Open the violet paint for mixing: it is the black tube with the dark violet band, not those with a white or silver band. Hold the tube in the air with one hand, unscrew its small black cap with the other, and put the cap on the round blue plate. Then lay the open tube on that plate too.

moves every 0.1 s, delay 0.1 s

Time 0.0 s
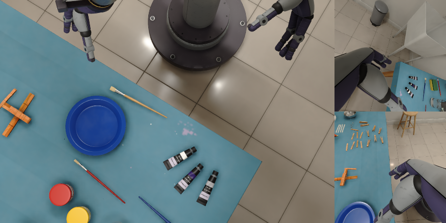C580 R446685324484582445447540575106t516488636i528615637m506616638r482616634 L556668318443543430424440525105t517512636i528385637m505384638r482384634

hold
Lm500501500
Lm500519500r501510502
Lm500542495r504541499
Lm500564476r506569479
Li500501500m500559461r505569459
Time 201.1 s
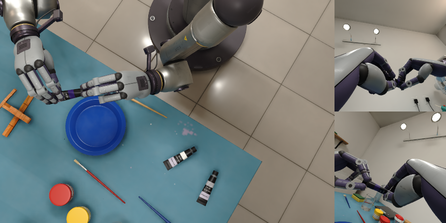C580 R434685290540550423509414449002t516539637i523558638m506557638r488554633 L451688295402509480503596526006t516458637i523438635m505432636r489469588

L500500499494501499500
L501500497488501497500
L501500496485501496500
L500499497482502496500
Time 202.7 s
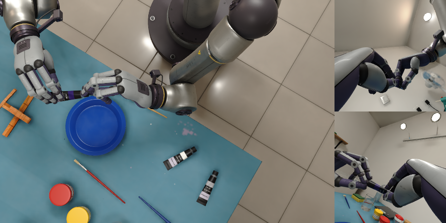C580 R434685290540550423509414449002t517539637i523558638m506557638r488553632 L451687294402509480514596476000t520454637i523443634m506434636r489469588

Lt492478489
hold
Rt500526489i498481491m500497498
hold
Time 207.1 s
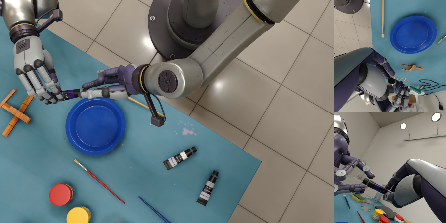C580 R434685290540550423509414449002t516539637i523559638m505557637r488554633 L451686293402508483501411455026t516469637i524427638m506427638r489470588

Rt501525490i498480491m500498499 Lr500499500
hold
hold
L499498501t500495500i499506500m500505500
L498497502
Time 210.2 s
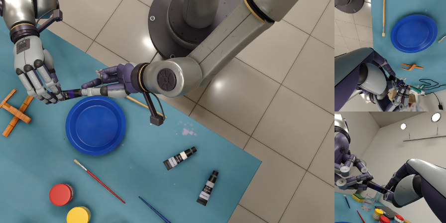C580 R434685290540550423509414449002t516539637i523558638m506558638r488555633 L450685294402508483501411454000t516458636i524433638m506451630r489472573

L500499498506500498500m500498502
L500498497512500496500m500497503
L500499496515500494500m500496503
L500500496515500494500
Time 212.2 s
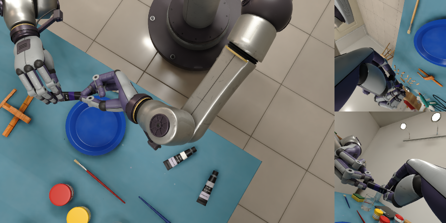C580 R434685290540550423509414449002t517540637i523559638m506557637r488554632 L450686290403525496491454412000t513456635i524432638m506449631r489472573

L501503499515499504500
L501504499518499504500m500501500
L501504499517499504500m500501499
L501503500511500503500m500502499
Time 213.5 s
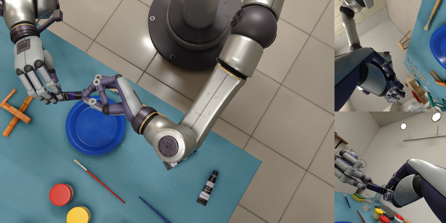C580 R434685290540550423509414449002t517540637i523559638m506558638r488555633 L451687290402518501497488401000t512455634i524433638m506449632r489472573

L500501499m500503497
Lm500504497
hold
L501500500502500500500
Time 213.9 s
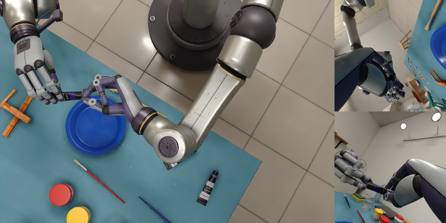C580 R434685290540550423509414449002t517540637i523559638m506558638r488555633 L451687290402517501496488401000t512455634i524433638m506449631r489472573

L501501501508499501500
L501503501514499503500
L500502500511500502500
L500501500
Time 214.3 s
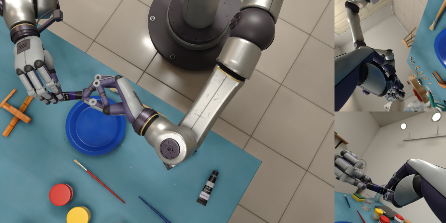C580 R434686290540550423509415449002t516540637i523559638m506558638r488555633 L451688290401515502498501400000t511455634i524433638m505449631r489472573

Lm500501500
Rt501524491i498479490r501495497
L500501500502500501500
L500502500508499502500
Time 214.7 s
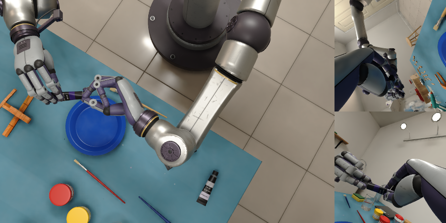C580 R434685290540550423509414449002t516540637i523559638m506558638r488555633 L451688290401515503497502400000t511455634i524433638m505449632r489472573

L500503501514499502500
L501502501511499502500m500502499
hold
hold
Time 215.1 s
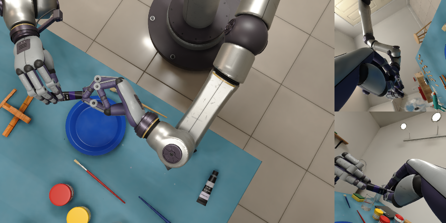C580 R434685290540550423509414449002t516539637i523558638m505558638r488555633 L451688291401512503499516401000t511455634i524433638m505449632r489472573

L500500500
L500500500501500500500
L500501501508500501500
L500502501514499502500
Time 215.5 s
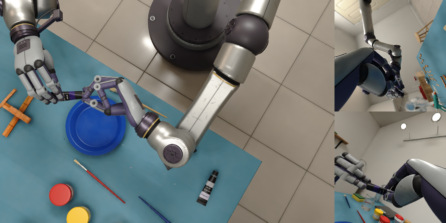C580 R434685290540550423509414449002t516539637i523558638m506558638r488555633 L451688291401511504499521402000t511455634i524433638m505449632r489472573

L500502500511499502500m500501499
L501501500m500502498
Lm500503497
Lm500504497
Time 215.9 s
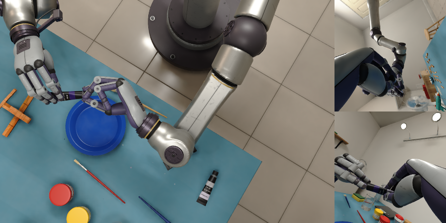C580 R434685290540550423509414449002t516539637i523558638m506558638r488556633 L451689291400509504499530405000t511455634i524433638m506449631r489472573

L500500500502500500500m500503498
L500501501508500501500m500502499
L500502502515499503500
L500503502519498503500
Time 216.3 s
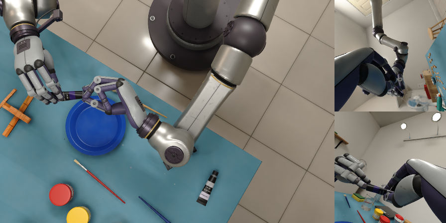C580 R434686290540550423509414449002t516539637i523557638m505558638r488556633 L450689291400507504499540408000t512456634i524434638m505448632r489472573

L500503502518498503500
Rt503526490i499483492 L500502501511499502500m500502499
hold
L500501500501500500500i499509496
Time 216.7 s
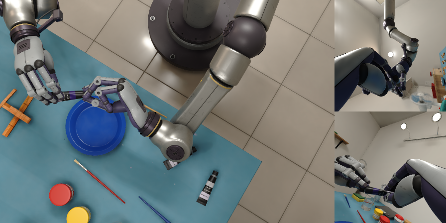C580 R434686290540550423510414449003t514537637i523555637m506558638r488558633 L451689292400503503499555416000t515456635i523437637m505448632r489472573

Lt503487495i499509497
L501501500t502490496i499506498m500502499
Rt505527490i499485493 L503499500t501497499i500502500m500501500
L505497500t500501500i500499500m500499500
L507497500t500502500m500498500
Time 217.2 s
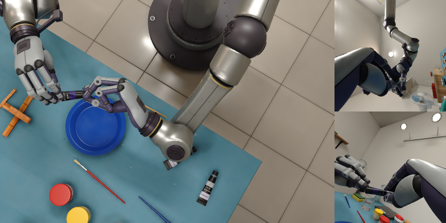C580 R434685290540550423510414449003t515537637i523555637m505558638r488557633 L451688292400503503499555417000t515456635i524436638m505447632r489472573

L509498499t501502500i500499499m500497500
L510498499t500502500i500498499
L510498500t500506501i501494500m500492502r500500503
L506499500t501511501i501491501m500485504r500499508
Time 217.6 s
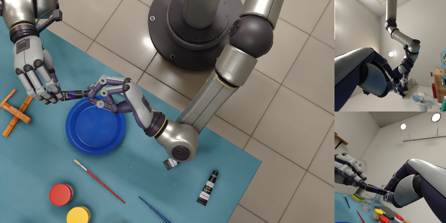C580 R434685290540550423509414449002t515537637i523556637m506557637r488555633 L455687291400503503499555417003t515459635i524434637m505444632r489472573

Lt501511501m500485504r500498510
L500500500t501508501m500489503r500498510
Lm500494502r500499507
L500500500499499501500i500499500
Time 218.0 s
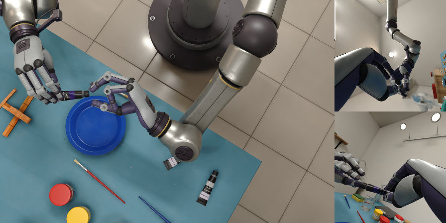C580 R434685290540550423509414449002t515537637i523556638m505557637r488555633 L456687291400503503499555417027t516470636i525426638m505428637r489470585

L499503502495494503500r500499502
L499505505491489505500m500499500
Rt505527489 L499506507488486507500
L499507506485487506500r500500501
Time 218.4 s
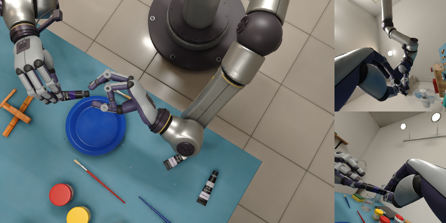C580 R434685290540550423509414449002t516538637i523556638m505557637r488555633 L456689292400497492506548412029t516472637i525425638m506426638r489469588

L499504504471491500500
L499501501454493494500
L500499500446495490500
L500500500446496489500
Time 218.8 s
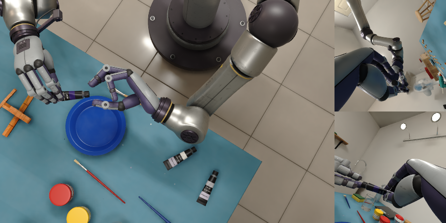C580 R434685290540550423509414449002t516538637i523557638m505557637r488555632 L455690293402491482519498402030t516472637i525425638m505425638r489469588

L500499500446496489500
L499499499448495490500
L497499499461496492500
L494499499474498494500
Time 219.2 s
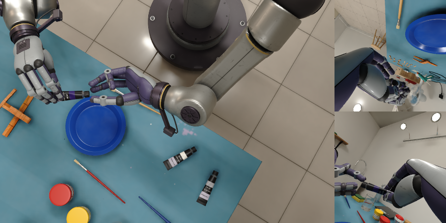C580 R434685290540550423509414449002t516538637i523557638m505557637r488555632 L455690293402491482519428433030t516472637i525425638m506425638r489469589

L492499498481498496500
L492499499483498497500
L495500499490499498500
hold
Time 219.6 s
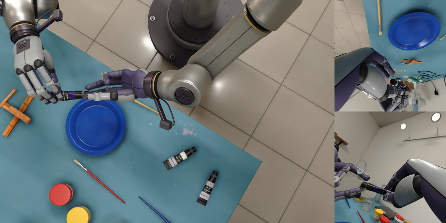C580 R434685290540550423509414449002t516538637i523557638m506557637r488555632 L452689293402491483516411456030t516472637i525425638m506425638r489469589

L500500500
hold
Lt500498500i500502500m500502500
L498500500t500495500i500505500m500504500
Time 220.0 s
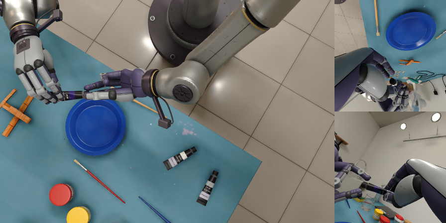C580 R434685290540550423509414449002t516538637i523557638m506557637r488555632 L452689293402491483516411457029t516471637i525425638m505425638r489469589

L497500500m500504500
L497500500t500496500i500505500m500504500
Lt500496500i500505500m500504500
Li500505500m500504500
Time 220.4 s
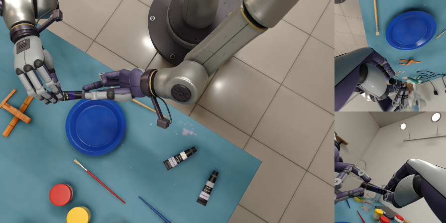C580 R434685290540550423509414449002t516538637i523557638m506557637r488555632 L451689293402491483516411457019t516466637i524431638m505430638r489469589

Lt500496500i500505500m500504500
Lt500501500i500505500m500504500
Li500505500m500504500
Li500500499m500504500
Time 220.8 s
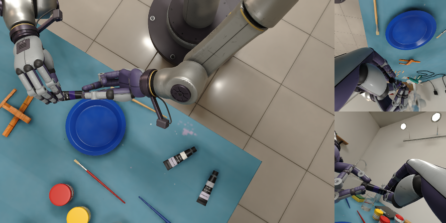C580 R434685290540550423509414449002t516538637i523557638m506557637r488555632 L451689293402491483516411457012t516465637i523437638m506435638r489469589

Li500499500m500504500
Lm500504500
Lm500504500
Lm500505500
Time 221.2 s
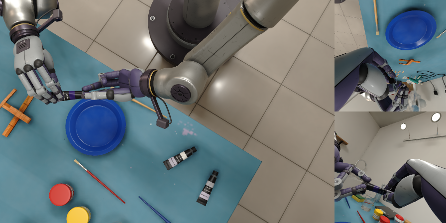C580 R434685290540550423509414449002t516538637i523557638m506557637r488555632 L451689293402491483516411457012t516466637i524436638m505440638r489469589

Lt501491498i500504499m500502499r500501498
Lt501485496i499507498m500504497r500502495
hold
Lt501484495i499508497m500506496r500501495
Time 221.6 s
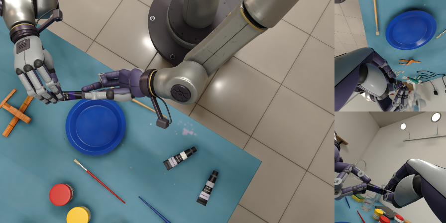C580 R434685290540550423509414449002t516538637i523557638m506557637r488555632 L451689293402491483516411457007t516464636i523438638m506441637r489471585

Lt502482494i499510496m500508496r500501495
Lt502483494r500501495
Lt502482494i499510496m500508496r500501495
Lr500501495
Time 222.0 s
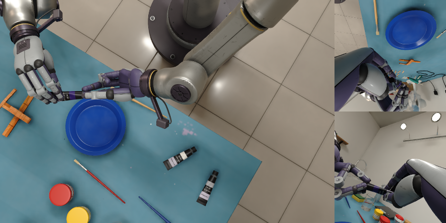C580 R434685290540550423509414449002t516538637i523557638m506557637r488555632 L451689293402491483516411457006t516463636i523438638m505442637r489472579

Lr500501495
Lr500500495
hold
Lr500499497
